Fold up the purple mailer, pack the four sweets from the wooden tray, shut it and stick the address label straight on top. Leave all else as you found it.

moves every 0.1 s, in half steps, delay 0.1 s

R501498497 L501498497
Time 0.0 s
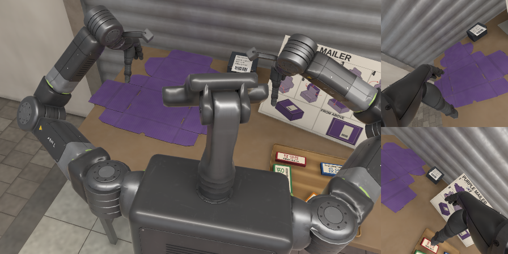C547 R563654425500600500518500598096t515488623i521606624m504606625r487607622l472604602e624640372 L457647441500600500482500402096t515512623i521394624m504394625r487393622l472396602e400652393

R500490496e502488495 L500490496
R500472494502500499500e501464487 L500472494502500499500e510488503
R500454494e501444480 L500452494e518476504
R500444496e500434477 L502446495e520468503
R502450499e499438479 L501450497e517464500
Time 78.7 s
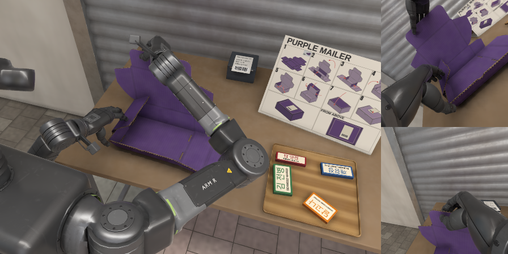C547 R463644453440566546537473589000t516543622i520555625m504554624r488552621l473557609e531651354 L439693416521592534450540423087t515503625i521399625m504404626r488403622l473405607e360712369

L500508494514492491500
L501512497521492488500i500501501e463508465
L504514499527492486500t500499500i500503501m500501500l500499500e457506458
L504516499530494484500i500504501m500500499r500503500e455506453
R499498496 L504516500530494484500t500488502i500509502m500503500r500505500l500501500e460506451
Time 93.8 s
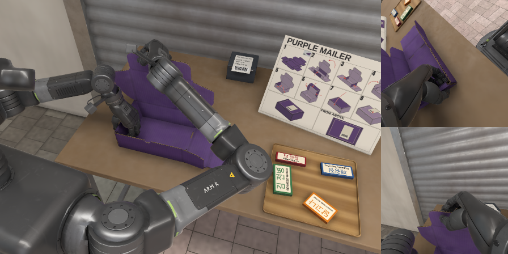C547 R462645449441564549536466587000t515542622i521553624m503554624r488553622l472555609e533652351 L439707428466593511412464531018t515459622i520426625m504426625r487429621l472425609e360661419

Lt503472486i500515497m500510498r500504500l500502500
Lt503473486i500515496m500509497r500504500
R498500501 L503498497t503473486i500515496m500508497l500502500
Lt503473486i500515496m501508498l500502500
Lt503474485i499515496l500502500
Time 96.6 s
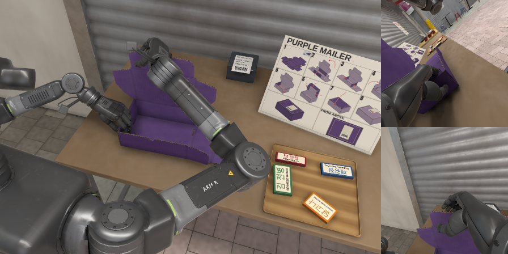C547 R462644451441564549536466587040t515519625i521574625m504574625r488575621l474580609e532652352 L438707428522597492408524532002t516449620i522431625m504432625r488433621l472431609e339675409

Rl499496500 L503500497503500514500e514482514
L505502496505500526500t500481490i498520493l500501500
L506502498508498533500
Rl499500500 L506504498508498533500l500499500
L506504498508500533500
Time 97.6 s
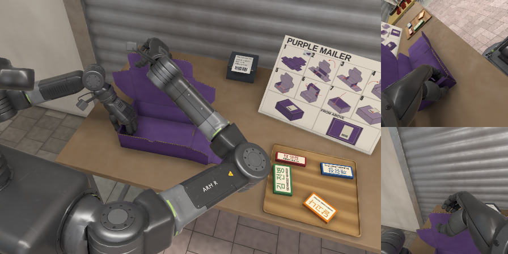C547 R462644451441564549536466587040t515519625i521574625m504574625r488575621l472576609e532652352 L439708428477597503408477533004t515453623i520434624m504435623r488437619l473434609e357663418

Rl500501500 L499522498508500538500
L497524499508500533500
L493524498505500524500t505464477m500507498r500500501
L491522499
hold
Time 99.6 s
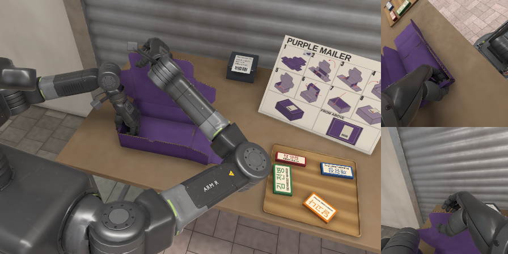C547 R462644451441564549536466587040t515519625i521574625m504574625r488575621l472577609e532652352 L439707428464593505412465532005t516452622i521432624m504432624r487435621l473434609e360661419

L491496499491500465500
L492496501492500462500
Rl500500499 L492496501492500462500
L494496500492498460500t504471482i499520493m500511496r500506498
L494496500490498461500
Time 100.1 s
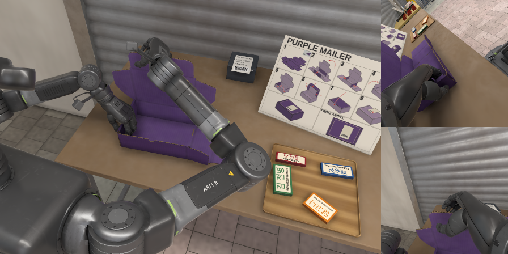C547 R462644451441564549536466587040t515519625i521574625m504574625r488575621l472576609e532652352 L439707428495600498406496533003t517450621i521431625m504433625r488435621l473434609e346669414

Rl501500500 L494496500490498461500
L494498500492500462500t503474484i499522493m501512495
L496498500495500474500
Rl500500501
hold
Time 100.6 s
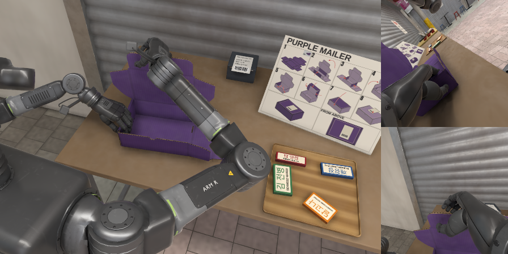C547 R462644451441564549536466587040t515519625i521574625m504574625r488575621l473577609e532652352 L438707428522597491408524533002t518449621i521431625m504433625r488435621l473434609e339675409

hold
hold
Lt502475485i499523492m500512494r501507498
hold
L501498497501498504500
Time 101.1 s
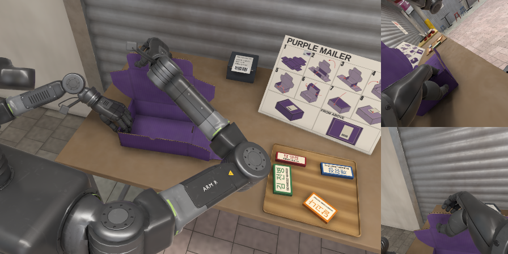C547 R462644451441564549536466587040t515519625i521574625m504574625r488575621l473577609e532652352 L438707428521597491408523533002t517449621i520431625m504433625r488435621l473434609e339674409

L504500499506498515500
Rl499501500 L506502498508500527500t502476486m501513494
L506504498508500533500
L505504496508500533500e539468526
L505504496508500533500
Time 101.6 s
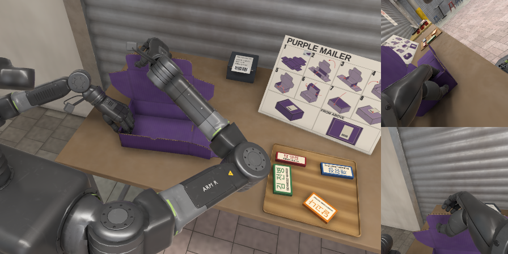C547 R462644451441564549536466587040t515519625i521574625m504574625r488575621l472578609e532652352 L439708428503600496406504533002t517450621i519431625m504434624r488437621l473434609e346669414

L503506497509498535500
Rl500499499 L503508497509498535500t501473484i501521493m501511495r500504499
L503512497509500535500
L501516497507500536500
L501520497508500538500t501471483r499500500
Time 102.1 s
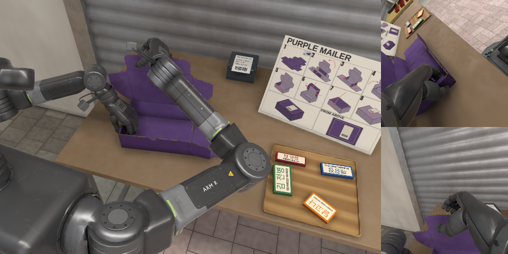C547 R462644451441564549536466587040t515519625i521574625m504574625r488575621l472577609e532652352 L440708428475597503409476533004t518452623i520433624m504435623r488439620l473434609e358663418

Rl501500500 L499524498508500540500t501470482i500519494m500510496r500498501
L496524500508500533500t503466478i500517495m500507498
Rl500499501
hold
Rl500500501 L491522499
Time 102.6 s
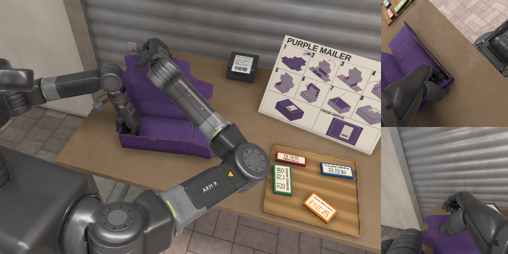C547 R462644451441564549536466587040t515519625i521574625m504574625r488575621l473576609e532652352 L440708428458591507414458530006t519454623i521432624m504434623r488437621l473434609e366660419

hold
hold
L493522498503502518500
L493522498505502524500
L493524498506500528500
Rl500500499 L495524498504500528500
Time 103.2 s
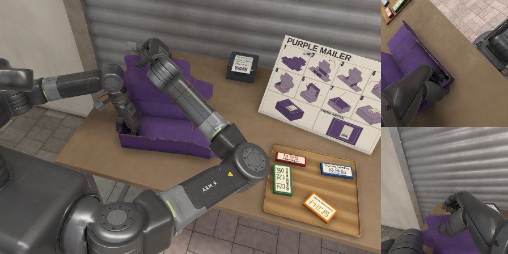C547 R462644451441564549536466587040t515519625i521574625m504574625r488575621l473577610e532652352 L440708428455589508416455530007t519454622i521431624m504433623r488437621l473434609e368659420

hold
hold
Rl499500500 L495522498503502520500
Rl499500500
hold
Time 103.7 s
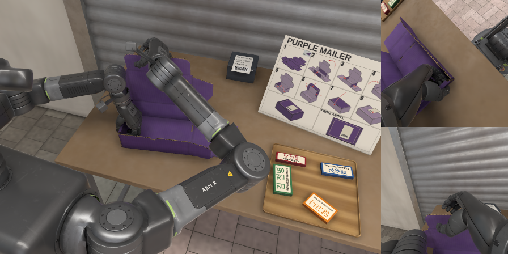C547 R462644451441564549536466587040t515519625i521574625m504574625r488575621l472577609e532652352 L440708428453588508417453530008t519454622i521430624m504432623r488436621l473434609e369659420

hold
L495510498
Rl500500501 L495500498501502519500
L493498498498502507500t502467480r500502499
L490500497497500491500
Rl501500500 L490500495494500479500
L489498498491500471500m501512497r500504499
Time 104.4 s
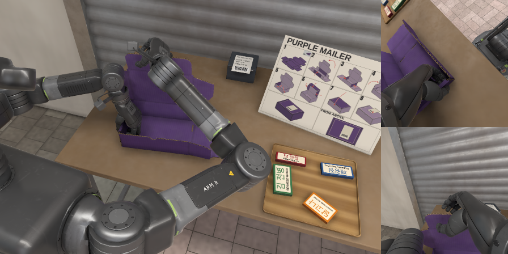C547 R463644451441564549536467587040t515519625i521574625m504574625r488575621l472577610e532652352 L440708428460591506414460531006t519452622i521430625m504432624r488436621l473434609e363661419

L491496499492502467500e445518490
L491496499491500465500e442520487
L491496499491500465500t501471481i499521493r500502499
L492496501491498463500
L494496500492500460500
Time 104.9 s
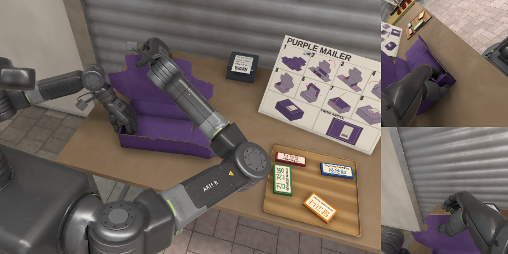C547 R462644451441564549536466587040t515519625i521574625m504574625r488575621l473577610e532652352 L439708428488599499406489533003t519449621i520430625m504433625r487436621l473434609e348667415

L494496500492500460500t501473483i500522492m500511495r501505499
Rl500499499 L494496500492500460500
L494498502491498463500t501475485i500523492m500512495
Rl499500499 L496498501493498475500t501476485i500524492r500502499
hold
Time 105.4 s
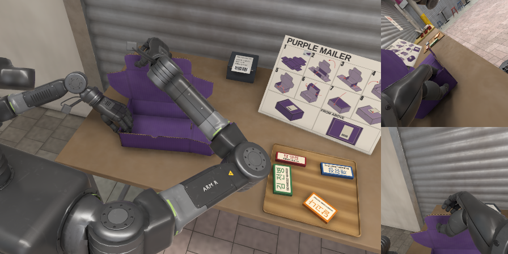C547 R462644451441564549536466587040t515519625i521574625m504574625r488575621l473576609e532652352 L438708428520598492408522532001t519448620i520430625m504433625r488435622l473434609e339674409

Rl499500500
Li499522493r501507498
Rl500499501 L499496498
hold
Rl500500501 Lt501476485r500505498
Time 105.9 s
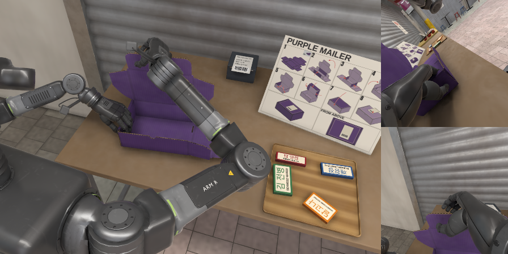C547 R462644451441564549536466587040t515519625i521574625m504574625r488575621l472576609e532652352 L438708428521597491408523532002t519448620i520430625m504433625r488435622l473434609e339674409

hold
hold
Rl501500500
L500494500
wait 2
Rl500500499 Lt500477486m501512494
hold
Rl499500500 L501498497503500503500
L503500497506500515500
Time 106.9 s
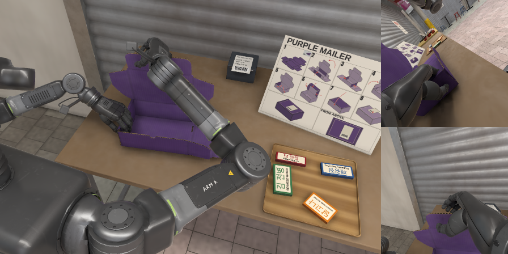C547 R462644451441564549536466587040t515519625i521574625m504574625r488575621l473577609e532652352 L438707428520598492408522532002t519448620i520430625m504433625r487435622l473434609e339674409

Rl499500500 L505502496508500527500
L505504496507500531500
L505504496508498533500
L505506496508498533500
L506506498509500535500
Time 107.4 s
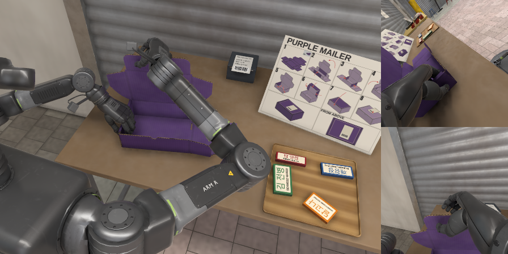C547 R462644451441564549536466587040t515519625i521574625m504574625r488575621l472577609e532652352 L439709428494600498406495533002t519450621i520431625m504434624r488437621l473434609e348668415

L506506498509500535500e551470522
L504510499509500535500t500475485r500501500
Rl501500501 L503514497509500537500
L501518497508500538500t500472484i500520494r500499501
L499522498508500538500
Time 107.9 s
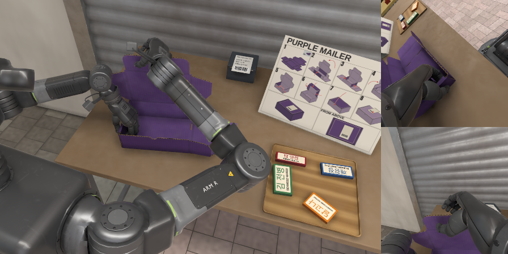C547 R462644451441564549536466587040t515519625i521574625m504574625r488575621l473577610e532652352 L440709428467594505411467532004t520453623i520433624m504435623r488438621l473434609e361662419

L496522500507500531500t501467479i500517495m501507499r500498500
L494522500
hold
Rl499500499 Lm500509498r500503499
hold
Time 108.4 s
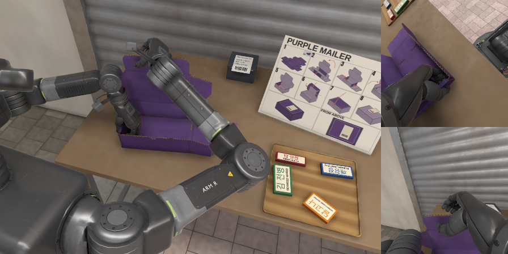C547 R462644451441564549536466587040t515519625i521574625m504574625r488575621l473577609e532652352 L440709428458591507414458531006t520453622i520432624m504433624r488437621l473434609e365660420

hold
L494522500503500518500t501467479r500499500
L494522500505500524500
L496522500506500528500
L496522500506500528500r500502500
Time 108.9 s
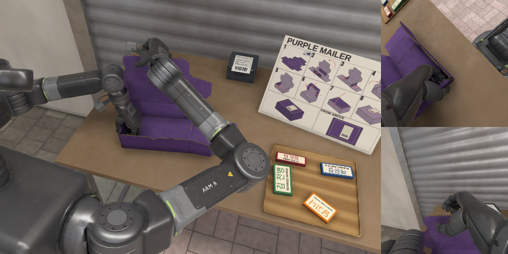C547 R462644451441564549536466587040t515519625i521574625m504574625r488575621l472577609e532652352 L440709428454588508416454530007t520453622i519431624m504432624r488438620l473434609e368659420

hold
Rl500500501
Lr501500500
hold
Rl501499500
Lr500502500
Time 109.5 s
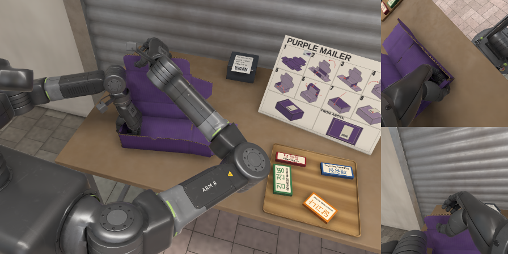C547 R462644451441564549536466587040t515519625i521574625m504574625r488575621l473577610e532652352 L440709428453588509417453530008t520453622i519430624m503431624r488438621l473434609e369659420

hold
R511480507 L495514498
R530446519 L495504498r499500500
R558432517 L497498497501500521500t500483492i501511498m501506499r500500499
R583446499l499500500 L499498498t500501500i500501500m500501500r500501500
R597474479503496497500t500505500i500496500m500496500r500495500l499497500 L502502495t500501500i500499500m500499500r501500500l500499500
R597490468507486489500e545484432 L504502494t499501500i500499500m500499500r500499500l500498500
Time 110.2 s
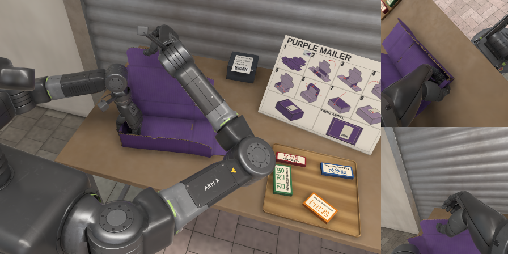C547 R474634453441564549536467587040t515519625i521574625m504574625r488575621l473577610e537645347 L440708428450586508419450529012t521456622i519429624m503430624r488437621l473434609e371658420

R589498469510478481500t500505500i500496500m500496500r500496500l500496500 L507498495502498506500t499499499i500499500m500498500r500498500l500497500
R583500471513474478500t500505500i500496500m500496500r500496500l500496500 L504492499500490489500t499499499i500499500m500498500r500497500l500496500
R580504474513472478500t500505500i500496500m500496500r500496500l500495500 L500488500500482477500t497515501i501491501m500491501r500492500l500490500
R576508474512472476500t500505500i500496500m500496500r500496500l500495500 L498484501500478472500t495527502i501487501m500491501r500488500l500490500
R573512473514472475500t500505500i500496500m500496500r500496500l500495500 L498484501501478470500t496522501i501491500m501494500
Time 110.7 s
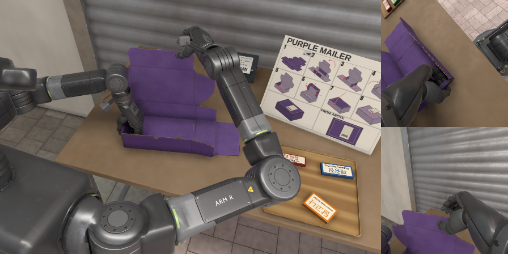C547 R497634446442569544513455588025t515528625i521567625m504567625r488567621l472570610e544645334 L442707428456590505413456523029t519466623i520421625m503423625r488430621l473425610e366659420

R570522470515472477500t500504500i500496500m500496500r500496500l500494500 L497486499501480470500t497511501i501499500m501500500r500496501
R568532470513470478500t500505500i500496500m500496500r500496500l500494500 L497486499501480468500t499503500i501504500m500503500e442514492
R560542471512470476500t500505500i500496500m500496500r500496500l500494500 L500486500501480468500i500505500m500503500e445514490
R552552472512470476500t500505500i500496500m500496500r500496500l500494500 L500470500501482474500i500505500m500502500
R545558473514472475500t500505500i500496500m500496500r500496500l500494500 L499444498499490485500i500504500
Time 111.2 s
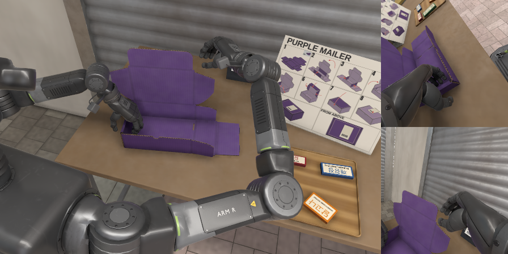C547 R514642439446575538482446582011t515535625i521561625m504561625r488561621l472561610e544652330 L443704428480598501402480506046t516482624i521420625m504423625r488424622l473421609e353663418

R540562475514472475500t500505500i500495500m500496500r500496500l500494500 L500430496497488493500t499496500i500504500m500505500r500506500l500505500
R534566477512472476500t500505500i500495500m500496500r500496500l500495500 L502444495496478495500i500509500l500509500
R527572479512470476500t500504500i500495500m500496500r500496500 L505466496495466493500t500496500i500507500m500505500r500506500l500504500
R515576482512470476500i500495500m500496500r500495500e491518510 L507476495495462493500t500496500i500505500m500505500r500504500l500504500
R505576485512472476500i500496500m500495500r500496500 L511484494495462493500i500504500m500505500
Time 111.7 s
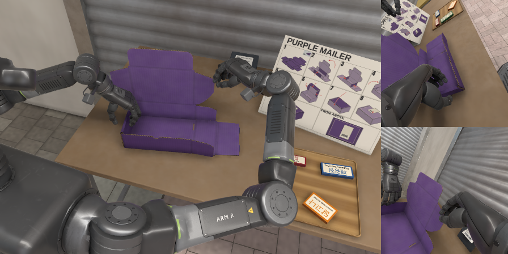C547 R523659433452581535452443567000t515542625i521554626m504555625r488554621l472553610e542658331 L445692427488599495402488487034t515478624i521429625m504429625r488430622l473428609e351660419

R500576487512472476500t500506498i500497499m500499500 L515488490495462491500t500497500m500503500
R498560490509476479500t502519492i499490496m500497498 L517494489495462491500m500501500
R496532495t502524489i499488494m500496497 L519496489495462491500t501489498i500506499m500503499
R497506499t502513495i499492497m500498499 L517498489495462493500t500499500i500501500m500501500
Rt501502499i499497499m500501500 L519500487495462493500i500499500m500499500
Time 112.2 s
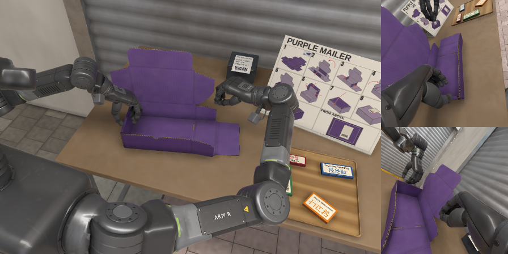C547 R524673431458585533434447553000t514546623i522553626m504552624r488551621l472553610e540661333 L449690425497599489410493457021t516470623i521435625m504434625r488432622l473430609e353662418

Rt501501499i499498499 L519500487495462493500t499504501
Ri500497499 L519500487495462491500e516508498
L517498489495462491500
L517500487495462491500
L517500489495462493500
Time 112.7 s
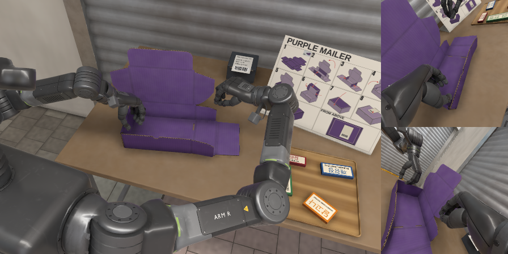C547 R524673431458585533434447553000t514544623i522553626m504553624r488551621l472553610e540661333 L455690422508599485429495430026t515474624i521433625m504432625r488432622l473430609e358664418

L519500487495462493500
L519498487495462493500
L519500487495462491500
L517500487497462491500
L517500487495462493500
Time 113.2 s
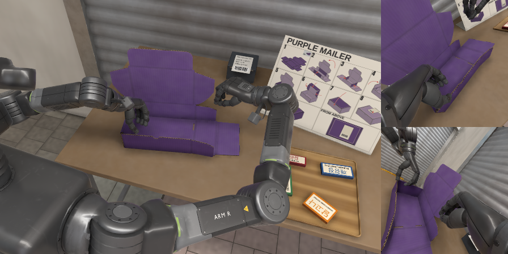C547 R524673431458585533434447553000t514544623i522553626m504553624r488551621l472553610e540661333 L460690419520597485455496411026t515474624i521433625m504432625r488432622l473430609e366669416

L517498487495462493500
L519500487495462493500
L515500488495470493500
L506500493499484496500
Le503494503
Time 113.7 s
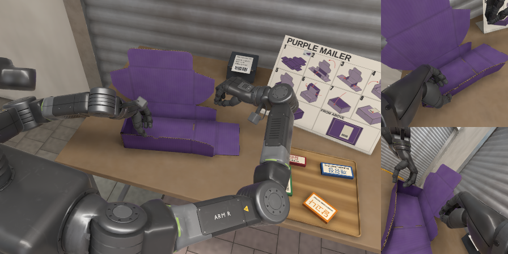C547 R524673431458585533434447553000t514544623i522553626m504553624r488551621l472553610e540661333 L465691417529595489482494402026t515474624i521433625m504432625r488432622l473430609e374672414

hold
hold
hold
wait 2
R499496496 L497500499
hold
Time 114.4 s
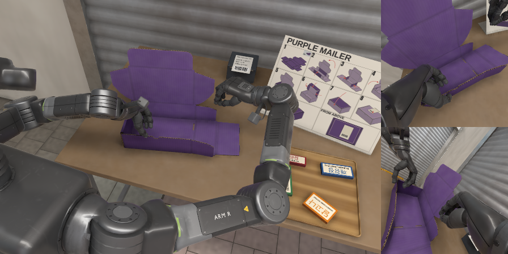C547 R524673431458585533434447553000t514544623i522553626m504553624r488551621l472553610e540661333 L465691417529595489483494402026t515474624i521433625m504432625r488432622l473430609e374671414

hold
R497498499
hold
L497500499t500499500i500501500m500501500r500501500l500501500
L503512501496500501500t501495499i500502500
L510526503494498500500t500499500i500501500
L509536501494498500500
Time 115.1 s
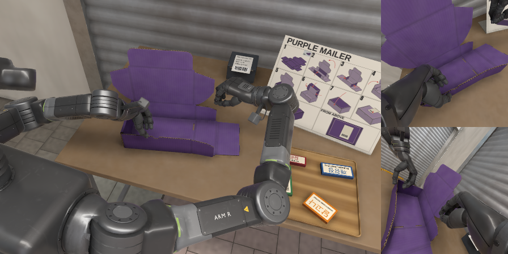C547 R524673431458585533434447553000t514544623i522553626m504553624r488551621l472553610e540661333 L466693417529595487483492402022t515471624i521435625m504433625r488433622l473431609e374672414

L502540499496500500500i500499500
L497542499
L496540500
L497526499
hold
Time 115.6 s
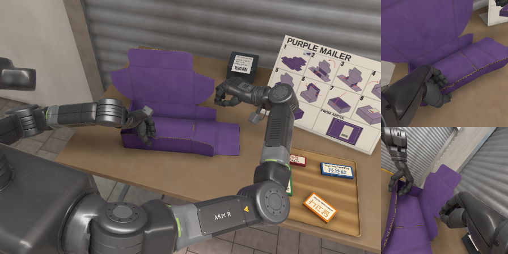C547 R524673431458585533434447553000t514544623i522553626m504553624r488551621l472553610e540661333 L466703417529595485483490402024t515473624i521434625m504433625r488433622l473431609e373677411

hold
Lt500497500i500502500m500502500r500504500l500503500
Lt500495500i500504500m500504500r500506500l500505500
Li500504500m500504500r500506500l500505500
Lt500496500i500505500m500504500r500506500l500506500
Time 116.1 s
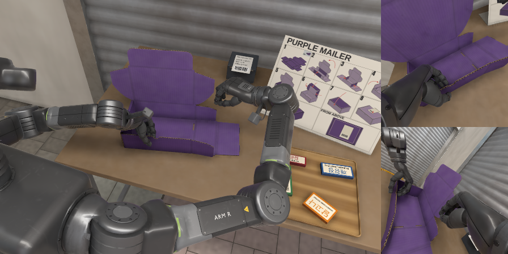C547 R524673431458585533434447553000t514544623i522553626m504553624r488551621l472553610e540661333 L467703417529595485483490402017t515469624i521437625m504437625r488438622l473435609e373677411

Lt500496500i500505500m500504500r500506500l500506500
Ri499497499 Lt500496500i500505500m500504500r500506500l500506500
Lt500496500i500505500m500504500r500506499l500506500
Lt500496500i500505500m500505500r500505499l500506500
Lt500496500i500505500m500505500
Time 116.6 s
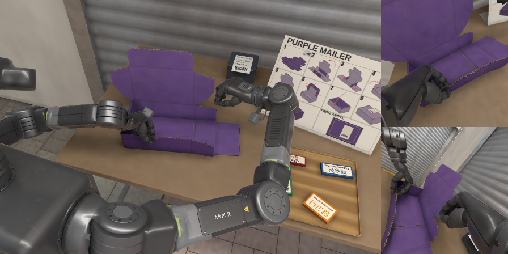C547 R524673431458585533434447553000t514544623i521553626m504553624r488551621l472553610e540661333 L467703417529595485483490402004t515463624i521445626m504443625r488447622l472445610e373677411

Li500505500m500505500r499500500
Ri500497499 Lt500501500i500502500m500505500
Lt501485494i499508496m500502498r500502499l500503500
Lt503469485i499515492m501505496r501504498
Lt506459476i498521489m501508494r501505498
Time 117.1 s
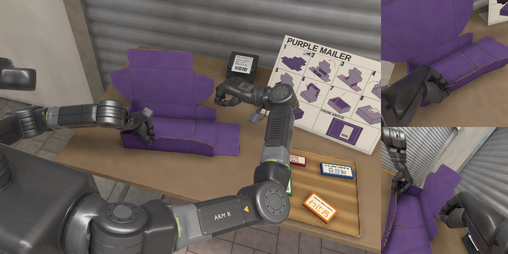C547 R524673431458585533434447553000t514544623i521553626m504553624r488551621l472553610e540661333 L467703417529595485483490402000t515460624i521447625m504447624r487448621l472449610e373677411

Lt505462478
hold
Li497522489r501505498
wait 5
L495498498
L481498494498504501500
